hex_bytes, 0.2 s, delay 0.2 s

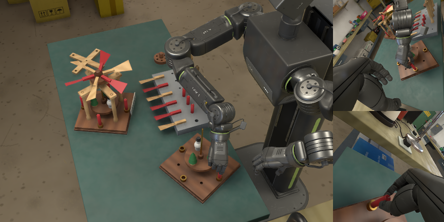R 166 1153 740, -1 100 0, -7 0 -100, 2, tips 14 30 105, 13 51 106, 6 38 52, -8 36 47, -18 35 43. L 279 969 622, 0 100 0, 90 1 -43, 36, tips 12 -15 104, 18 -63 105, 3 -64 105, -10 -64 102, -23 -66 92. Base. Camera 1233, -1 75 66, 100 1 0

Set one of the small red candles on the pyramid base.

7FD7FF77B800800800EC48017E68037F48238038008008008008008008008008008008008008008008008E0800800800800800800800800800800800800800800800800800800
